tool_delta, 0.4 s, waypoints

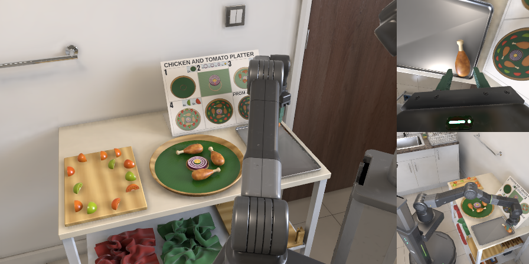R 296 803 1306, 0 100 0, -55 0 83, 50. Base. Camera 866, -1 56 83, 100 1 0

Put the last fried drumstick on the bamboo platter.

R500500535 B500500500
